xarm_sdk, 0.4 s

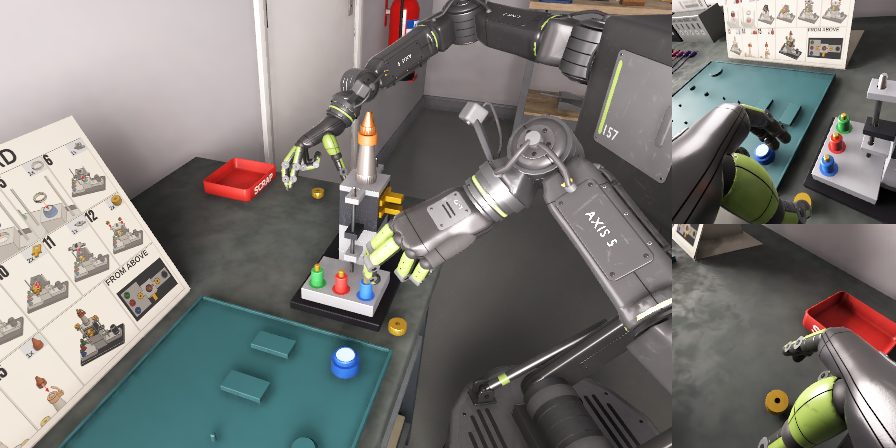R 527 -304 35, -1 47 -88, 100 0 -1, 96, tips 15 -12 123, 24 104 125, 7 106 125, -10 40 66, -22 39 60. L 466 104 119, 14 -34 -93, -96 -27 -5, 62, tips 15 -10 125, 24 -86 125, 6 -87 125, -10 -40 66, -21 -39 59. Base. Camera 632 605 507, -13 -84 -53, -99 15 1
right.set_servo_cartesian([526.5, -303.7, 35.2, -179.7, -28.0, 90.1])
right.set_gripper_position(850)
right.move_thumb(14.6, -12.2, 123.0)
right.move_index(23.7, 104.0, 124.9)
right.move_middle(6.6, 105.8, 125.2)
right.move_ring(-10.1, 40.0, 66.4)
right.move_little(-21.5, 38.9, 59.9)
left.set_servo_cartesian([466.0, 103.6, 119.3, -176.9, -21.3, -75.3])
left.set_gripper_position(550)
left.move_thumb(14.6, -9.6, 124.6)
left.move_index(23.9, -86.2, 125.4)
left.move_middle(6.3, -87.3, 125.5)
left.move_ring(-9.5, -40.4, 65.6)
left.move_little(-21.0, -39.4, 59.3)
base.move(0.0, 0.0, 0.0)

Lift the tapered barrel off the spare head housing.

right.set_servo_cartesian([526.3, -303.8, 35.4, -179.7, -28.0, 90.1])
right.move_thumb(14.6, -12.4, 123.0)
right.move_index(23.9, 106.0, 124.1)
right.move_middle(6.6, 106.0, 125.1)
right.move_ring(-10.2, 39.9, 65.8)
right.move_little(-21.1, 38.9, 59.5)
left.set_servo_cartesian([485.9, 84.2, 204.5, -176.3, -14.1, -90.5])
left.set_gripper_position(437)
left.move_thumb(14.7, -13.5, 124.6)
left.move_index(23.7, -79.2, 125.5)
left.move_middle(6.3, -79.9, 125.5)
left.move_ring(-9.6, -40.4, 65.8)
left.move_little(-20.8, -39.4, 59.3)
base.move(0.0, 0.1, 0.0)
